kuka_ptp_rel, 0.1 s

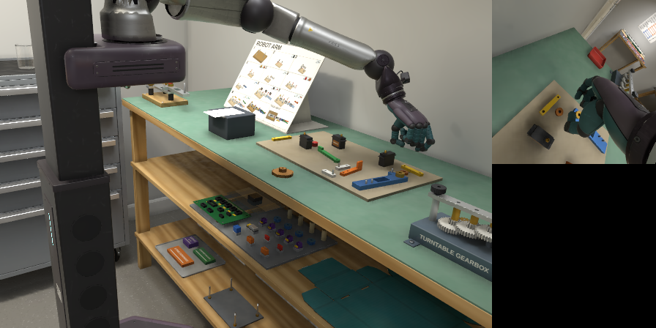R joints -7 98 -72 51 55 44 51, 677 -302 925, -1 0 -100, 18 -98 0, 17, tips 17 25 106, 17 69 108, 7 43 74, -10 40 66, -21 39 59. Torso joints 877. Base. Camera -308 -997 1301, 53 77 -36, 83 -55 4

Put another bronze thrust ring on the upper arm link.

PTP_REL {A1 0.01, A2 -0.02, A3 0.04, A4 0.00, A5 -0.06, A6 -0.01, A7 0.02}
GRIP(16.7)
